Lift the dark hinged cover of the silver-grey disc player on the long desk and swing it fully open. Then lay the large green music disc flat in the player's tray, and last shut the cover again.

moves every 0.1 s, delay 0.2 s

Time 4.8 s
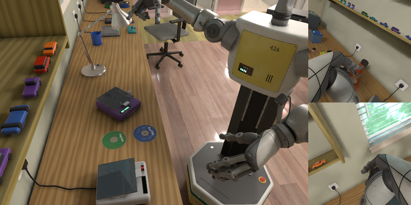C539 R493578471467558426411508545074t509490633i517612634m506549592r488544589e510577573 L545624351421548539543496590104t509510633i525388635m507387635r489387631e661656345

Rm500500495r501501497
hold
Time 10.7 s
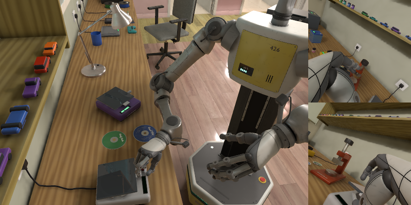C539 R493691376464573442446433449031t514518623i517583624m507547580r489544572e515676505 L545624351421547539543496590104t509510633i525388635m507387635r489387631e662656345

hold
R496501500
R491503500
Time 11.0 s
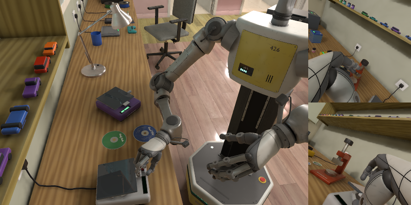C539 R493691376464573442446433449031t514518623i517583624m507547580r489544572e515676505 L545624351421547539543496590104t509510633i525388635m507387635r489387631e662656345

R486504499
R483503499
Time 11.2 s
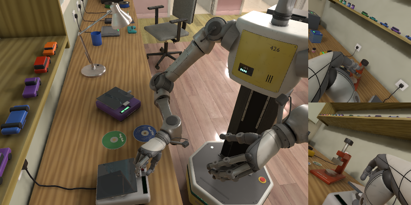C539 R492691376464573442446433449031t514518623i517583624m507547580r489544572e515676505 L545624351421547539543496590104t509510633i525388635m507387635r489387631e662656345

R484497499
R486488500e490490497
